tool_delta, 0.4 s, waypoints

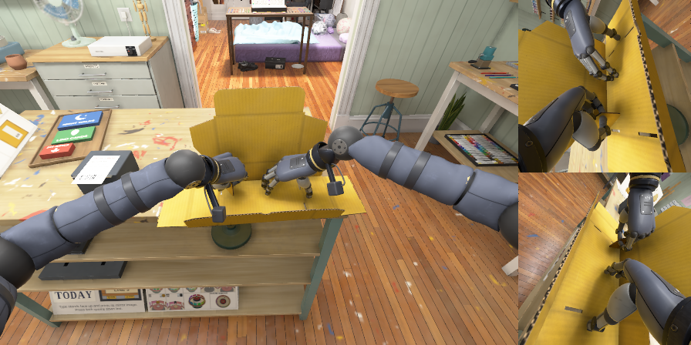R 77 485 464, 0 98 20, -99 -3 14, 96, tips 15 -12 122, 20 100 125, 3 106 125, -13 106 122, -28 104 102. L -82 466 473, -21 88 43, -84 7 -54, 0, tips 17 -41 103, 19 -56 107, 6 -45 62, -10 -43 56, -22 -42 51. Base. Head -1 42. Camera 500, 0 66 75, 100 0 0

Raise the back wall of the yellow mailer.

R510497508505502503486t504504501i504493502m500500500r500500500l500500500 L502500503499501504500t505480487i504520485m500500500r500500500l500501500 B500500500
